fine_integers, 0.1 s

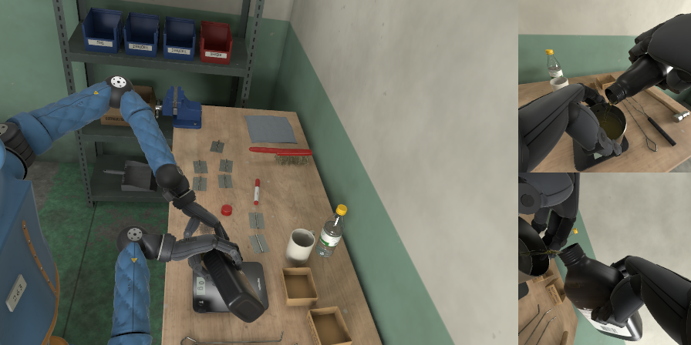R 561 1 251, 66 -40 -63, 75 37 55, 50, tips 16 13 123, 27 80 125, 6 80 124, -15 79 121. L 520 114 175, -4 -62 -79, -100 6 0, 73, tips 17 -2 124, 27 -90 125, 6 -93 125, -16 -87 121. Camera 441 -541 1028, 21 74 -64, 98 -13 17
56081,64,25132,14014,17679,1320,5042,1619,1271,12349,2654,7968,12460,560,7957,12450,-1548,7919,12088,51970,11417,17471,17804,-18804,6119,7293,1654,-196,12394,2750,-8991,12479,560,-9288,12475,-1619,-8706,12084

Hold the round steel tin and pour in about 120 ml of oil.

56050,6,24983,14156,17749,1447,3529,2163,5870,10849,2554,5428,11869,560,6498,12064,-1648,7230,12028,51957,11414,17517,17806,-18806,6120,5784,1808,-2576,12290,2655,-7641,12476,560,-8445,12446,-1628,-8402,12076
